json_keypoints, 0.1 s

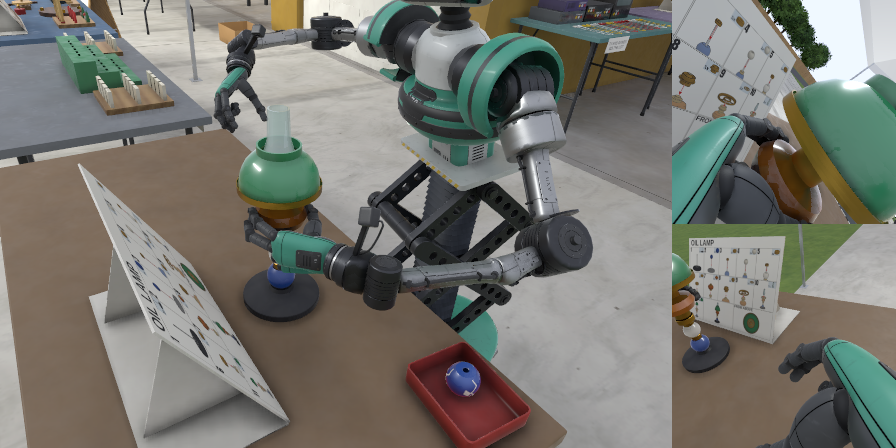R 478 -168 200, -27 64 -72, 92 40 0, 75, tips 15 1 125, 24 92 126, 6 91 125, -10 40 66, -22 39 60. L 521 228 185, -9 -100 0, -100 9 0, 82, tips 17 1 125, 25 -96 125, 7 -97 125, -10 -42 57, -22 -41 51. Base. Camera 727 885 618, -35 -76 -55, -92 39 5
{"right": {"points": [510.9, -244.9, 286.7, 434.4, -187.2, 200.3, 521.8, -149.6, 200.4], "thumb": [15.2, 1.3, 124.7], "index": [23.7, 91.6, 125.9], "middle": [5.8, 91.3, 125.4], "ring": [-10.3, 40.1, 65.8], "little": [-21.8, 38.7, 60.0]}, "left": {"points": [531.5, 347.5, 185.4, 470.2, 232.4, 185.3, 572.2, 223.6, 184.9], "thumb": [17.0, 0.8, 124.7], "index": [25.0, -96.3, 125.4], "middle": [6.7, -96.9, 125.1], "ring": [-9.8, -41.7, 56.7], "little": [-21.5, -41.1, 51.3]}, "base": [0.0, 0.0, 0.000]}

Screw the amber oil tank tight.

{"right": {"points": [511.2, -245.5, 286.5, 434.5, -187.7, 200.2, 522.2, -150.0, 200.3], "thumb": [15.2, 1.6, 124.6], "index": [23.7, 91.7, 125.8], "middle": [5.8, 91.4, 125.5], "ring": [-10.3, 40.0, 66.0], "little": [-21.5, 38.6, 60.1]}, "left": {"points": [573.6, 337.0, 186.2, 484.2, 245.8, 184.9, 563.7, 209.7, 184.2], "thumb": [13.9, -12.5, 125.7], "index": [23.1, -87.8, 126.4], "middle": [6.8, -87.8, 125.2], "ring": [-9.9, -42.5, 55.9], "little": [-21.0, -40.9, 51.3]}, "base": [0.0, -0.1, 0.000]}
